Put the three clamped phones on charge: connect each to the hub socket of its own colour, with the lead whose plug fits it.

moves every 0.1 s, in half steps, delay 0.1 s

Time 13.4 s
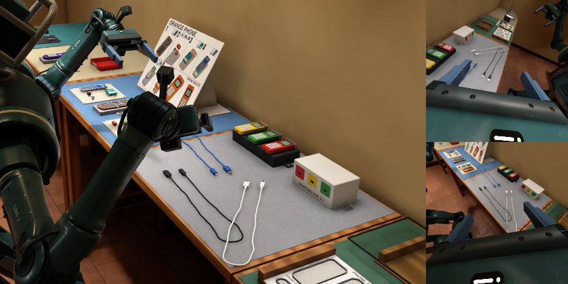C525 R486614512517550585596473497110e437647443 L451622654559536428425493435110e371660690

hold
B500501500
B502505502
B503509504
B505514505
B506519506
B508523508
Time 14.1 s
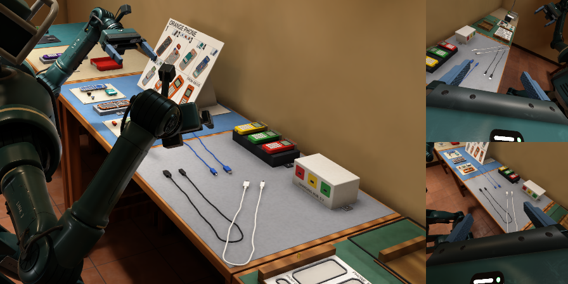C525 R487614518516550585596473498110e438647450 L450622660560536429425493434110e369660696

B509526510
B510529511
B510532512
B511534512
B512536513
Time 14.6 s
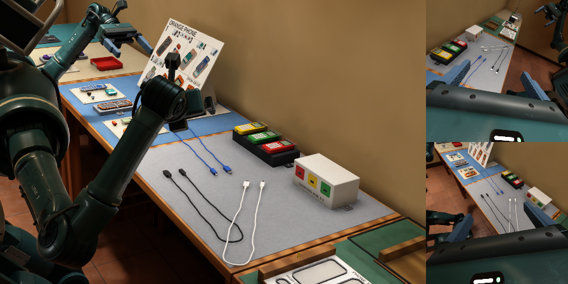C525 R487614539513550586596473502110e442647470 L445622679563536431428492431110e362660713

B512537513
B512537514
B512538514
B512537514
B512536513
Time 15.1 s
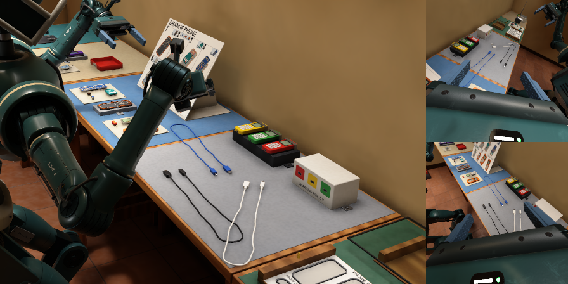C525 R487615566508550586596473507110e445647495 L437622704566536434432493427110e352660734

B512533512
B511532511
B509529510
B508525510
B507521508
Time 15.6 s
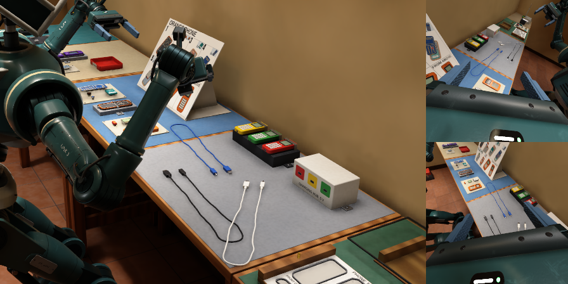C525 R485614589504550586596473511110e447647516 L430622725569536437435492424110e344660750

B506518507
B505514505
B503509503
hold
hold
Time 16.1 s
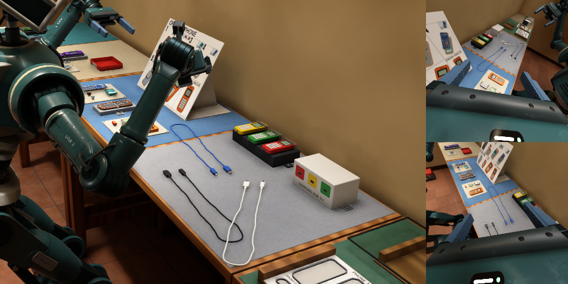C525 R484614600503550586595473513110e447647524 L426622734570536438436492423110e341660756

hold
hold
hold
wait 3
R503502503499502502500
R507506504499504504500
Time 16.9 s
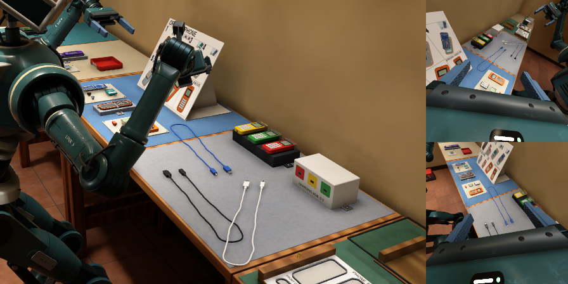C525 R485614599503550586595473513110e447647524 L426622734570536439436492423110e341660756

R510510507498506506500e503504503
R514514510498508508500e507506506
R517518513497510510500e507506506
R521522514496512513500e507508506
R524528517496514515500e510506509
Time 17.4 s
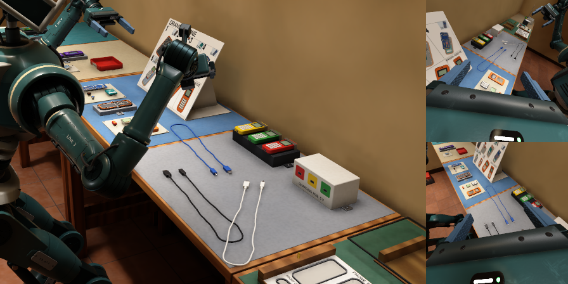C525 R488618602505552585598480506110e449647525 L426622734570536439436492423110e341660756

R527530522497516516500e510506509
R528534525495516517500e510508509
R530536527495518517500e513506512
R533540530495522517500e514506515
R532544532492522519500e516506515
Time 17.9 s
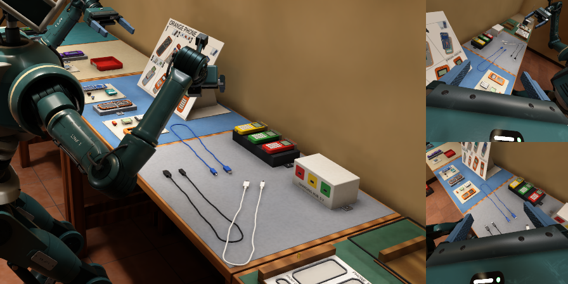C525 R496627609510557582600496491110e452649528 L426622734570536439436492423110e341660756

R532546534492522519500e516504515
R531546536493524517500e516502515
R529548538491524516500e521502521
R527550541491526516500e521500521
R527550543492526514500e521498521
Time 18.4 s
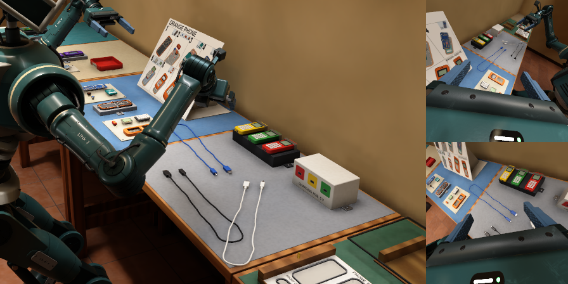C525 R504640618516565574594512469110e457649533 L426622734570536439436493423110e341660756

R525550543492526512500e521494521
R524550540491526510500e521492521
R521550542491526508500e521490521
R519548541493524504500e520492523
R518546539493524502500e520490523
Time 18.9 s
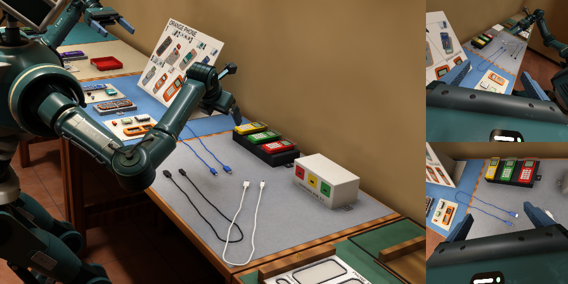C525 R510652629525572564584518448110e462648538 L426622734570536439436493423110e341660756

R517542536494524500500e519486520
R515540534494522498500e519482520
R513538533494520498500e519480520
R512536529495520496500e519480522
R514534525496518493500e517480522
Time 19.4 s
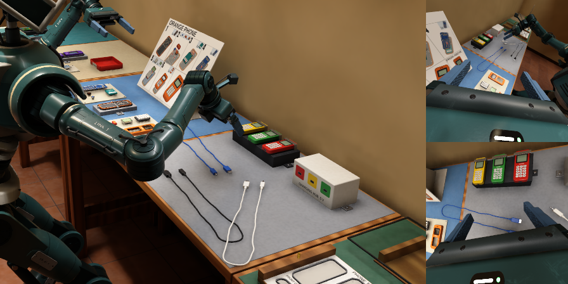C525 R515665640538576552569514429110e468643545 L426622734570536439436492423110e341660756

R512532522496516491500e515478519
R511528520498514491500e513478514
R510524515498514491500e511474512
R509522511498512491500e511476514
R509520511499510489500e510478515
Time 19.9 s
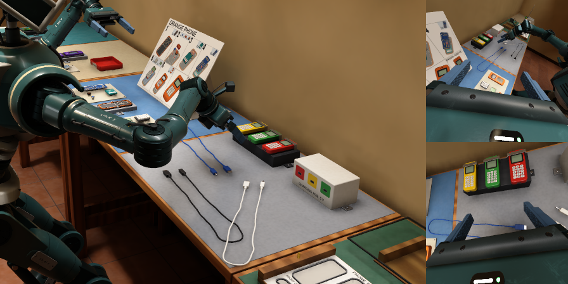C525 R518672645550574545560508420110e471638548 L426622734570536439436492423110e341660756

R508518507501508490500e507476510
R507516504501508490500e506476508
R508514502500506492500e505480506
R508512500500506492500e505480506
R509512498500504492500e505484506
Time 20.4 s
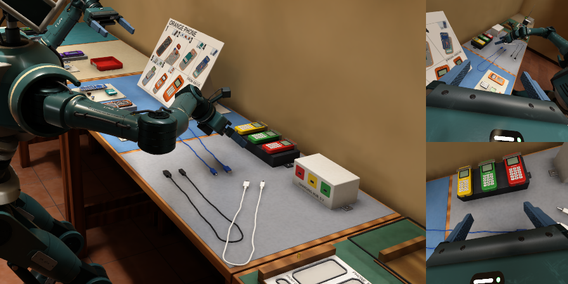C525 R520677647560569540553503415110e473631552 L426622734570536439436492423110e341660756

R507508498500504494500e501482504
R506508495501504496500e502484507
R505506497501502496500e500486500
R503504497501502496500e500490500
R502504499501502496500e500492500
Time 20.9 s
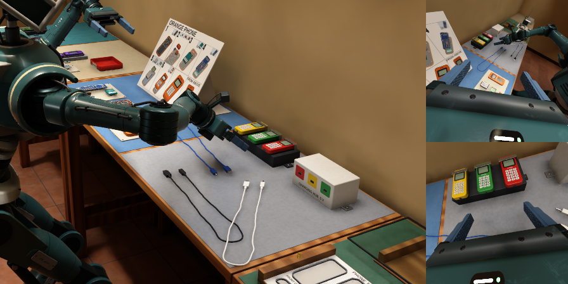C525 R522680646565565539551501414110e474628553 L426622734570536439436493423110e341660756

R502502499e500492500
hold
hold
hold
hold
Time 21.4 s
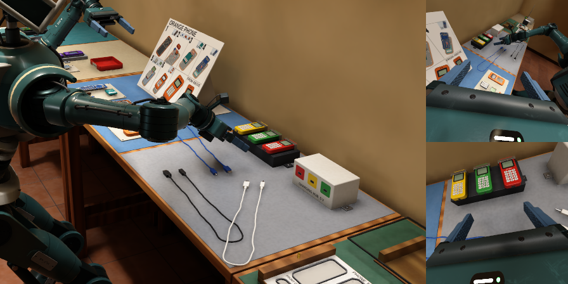C525 R522680646566564539550500413110e474627553 L426622734570536439436492423110e341660756

R501500475498494499460
R501498452498486501460
R501498440497476503460
R501498440495468503460
R501498438494464505460
